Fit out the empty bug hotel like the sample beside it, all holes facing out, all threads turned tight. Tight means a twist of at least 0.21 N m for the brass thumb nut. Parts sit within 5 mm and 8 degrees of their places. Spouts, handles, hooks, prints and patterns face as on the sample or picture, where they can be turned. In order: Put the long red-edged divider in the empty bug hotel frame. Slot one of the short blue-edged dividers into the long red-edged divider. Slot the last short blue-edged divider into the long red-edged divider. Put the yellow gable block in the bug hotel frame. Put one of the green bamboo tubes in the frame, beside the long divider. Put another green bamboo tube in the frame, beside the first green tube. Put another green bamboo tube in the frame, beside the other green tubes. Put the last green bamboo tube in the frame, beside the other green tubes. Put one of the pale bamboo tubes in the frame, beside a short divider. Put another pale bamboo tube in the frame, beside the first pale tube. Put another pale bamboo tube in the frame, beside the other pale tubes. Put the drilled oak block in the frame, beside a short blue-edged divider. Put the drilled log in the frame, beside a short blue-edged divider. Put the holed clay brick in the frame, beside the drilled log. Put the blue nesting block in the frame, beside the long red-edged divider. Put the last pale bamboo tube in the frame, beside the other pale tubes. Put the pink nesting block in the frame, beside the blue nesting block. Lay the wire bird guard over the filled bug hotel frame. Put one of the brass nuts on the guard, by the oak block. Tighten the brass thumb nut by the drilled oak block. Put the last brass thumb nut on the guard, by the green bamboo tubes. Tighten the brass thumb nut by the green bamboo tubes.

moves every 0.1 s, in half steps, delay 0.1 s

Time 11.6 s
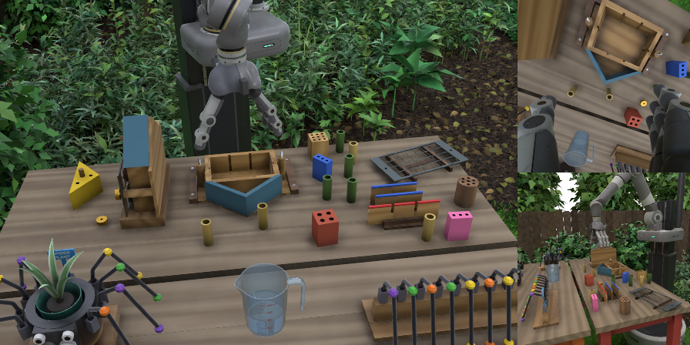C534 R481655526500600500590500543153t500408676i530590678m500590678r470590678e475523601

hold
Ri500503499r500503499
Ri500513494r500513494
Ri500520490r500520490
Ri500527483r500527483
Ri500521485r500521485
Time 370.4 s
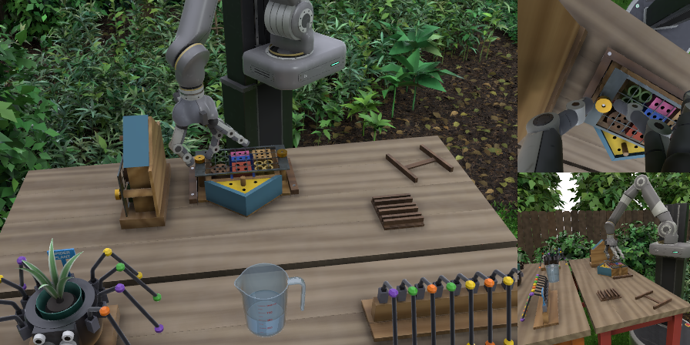C534 R452691558500600500585500552034t500470676i530624657m500527678r470625657e485546613

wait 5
Rt500504500m500495500
hold
R500500500501502502500t500504500m500495500
Rt500504500m500497500
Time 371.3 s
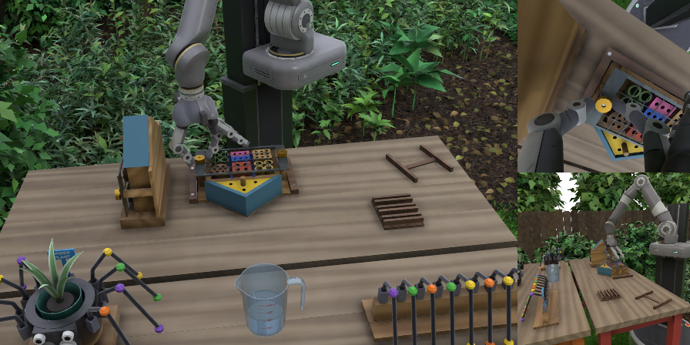C534 R452691558500600500586500551027t500473676i530624657m500523678r470625657e485546613

R500500500500502500500t500502499i500499501m500495498
R500500500500506500500t500507497i500494505m500487495r500497503
R500500500500524500500t500512496i500493506m500479492r500492506
R500500500500548500500t500512496i500492506m500479492r500491508
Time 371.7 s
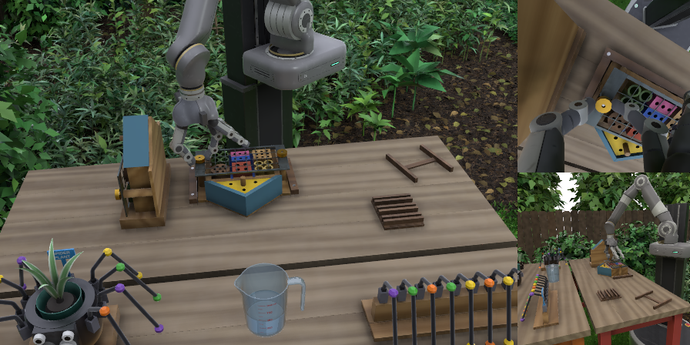C534 R452691558500600500588500547023t500475675i530621660m500521677r470623659e486546612

R500498500500574500500t500513496i500492506r500492506
R500498500500596500500i500492506m500480492r500492506
R500498500500606500500i500492505r500492505
R500498500500606500500i500492505r500492505
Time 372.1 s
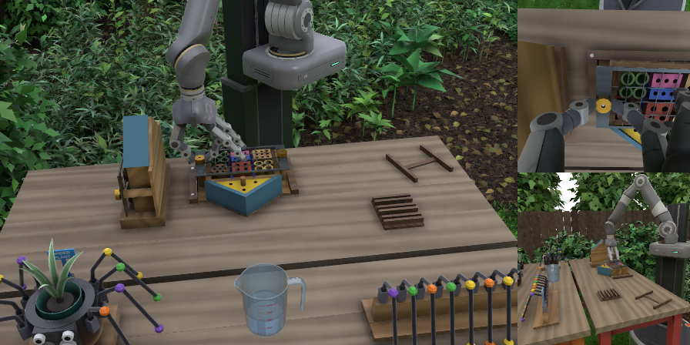C534 R452691558500600500599500486021t500476675i530612667m500520677r470612667e490546609

R500498500500606500500i500492505r500492505
R500498500500608500500i500492505r500492505
R501498502500606500500i500492504r500493504
R501498502500606500500
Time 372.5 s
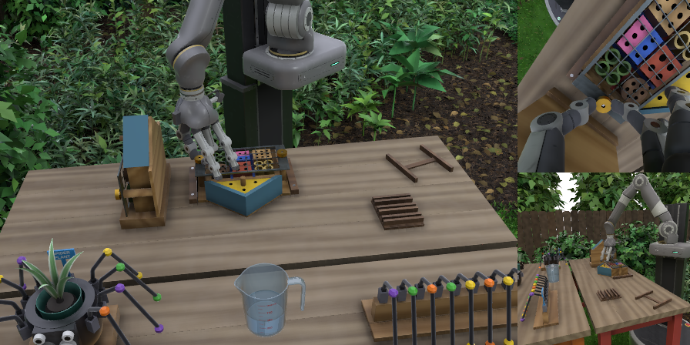C534 R452691558500600500556500417021t500476675i530602673m500520677r470602673e495547605

R501498502500606500500i500496502
R501498502500602500500i500496502m500479492r500498501
R501498502500584500500
R501498502500560500500
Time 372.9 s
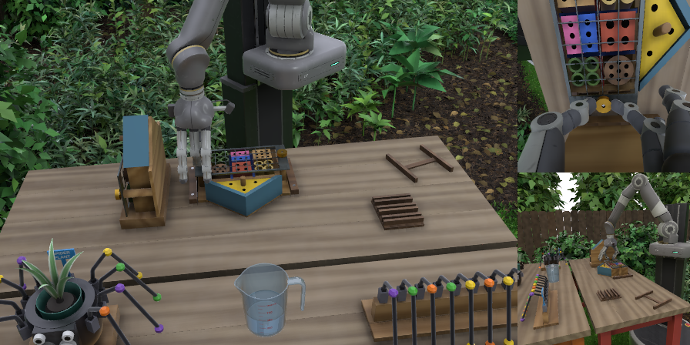C534 R452691558500600500481500402021t500477675i530596676m500521678r470599675e501548602

R501498502500532500500
hold
hold
Rt500509497m500484494r500499500
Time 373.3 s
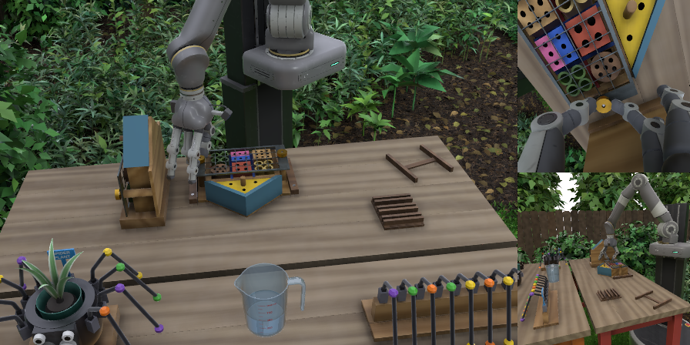C534 R452691558500600500461500408021t500477675i530595677m500521678r470598675e502548601

R501498502500496500500t500503499m500494498
R501498502500476500500t500499500m500501500r500501500
R500498500500450500500t500498500m500502500r500501500
R500500500500422500500t500497500m500502500
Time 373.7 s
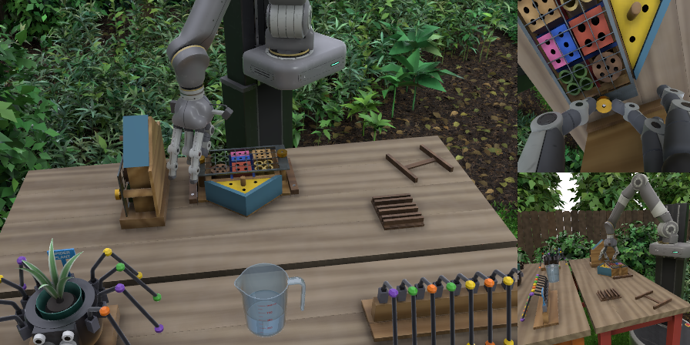C534 R452691558500600500473500404025t500475675i530595677m500523678r470598675e500547602

R500500500500402500500t500496500m500502500
R498500501500396500500
R500500500500394500500i500509496m500503500r500507496
R500500500500392500500i500513493r500511494
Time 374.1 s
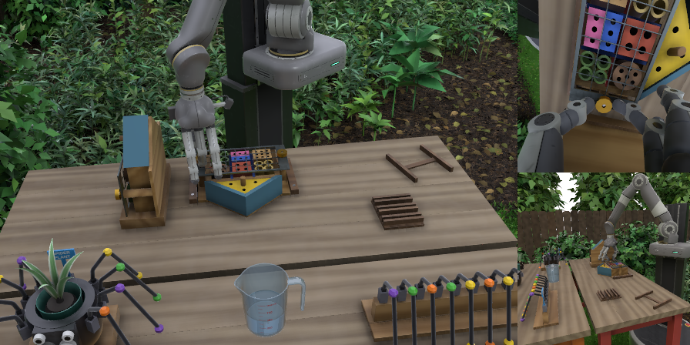C534 R452691558500600500546500411030t500472675i530595676m500525678r470599675e495546606

R500500500500392500500
R500500500500394500500i500505497
R500500500500394500500i500509494r500508494
R500500500500394500500i500513491
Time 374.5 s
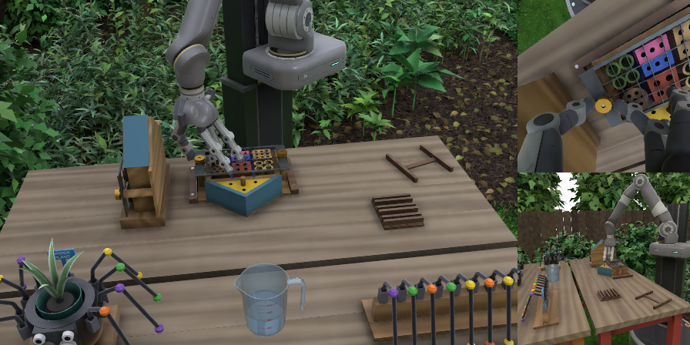C534 R452691558500600500597500475033t500471675i530607670m500527678r470610669e489546610

R500500500500398500500t500499500i500513491r500508493
R500500500500416500500i500509493r500509493
R500500500500438500500
R500500500500466500500i500502498
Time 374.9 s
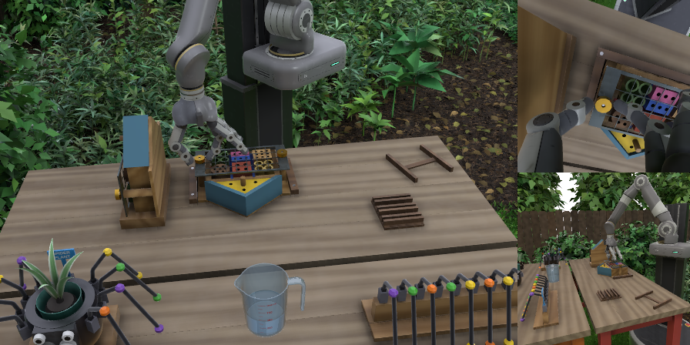C534 R452691558500600500590500544034t500471675i530621660m500527678r470621660e485546613

Ri500502498r500502498
Ri500502498
Rr500502498
Rt500503500i500502499m500496500
Rt500504500m500495500
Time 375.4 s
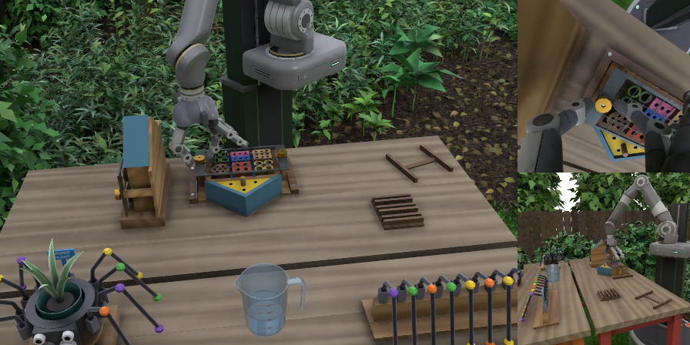C534 R452691558500600500585500553034t500470675i530624657m500527678r470622660e484546613

R500498500500502500500m500495500
Rt500504500m500496500
R500498500500502500500t500501501m500499500
Rt500504499i500497502m500492497r500501499
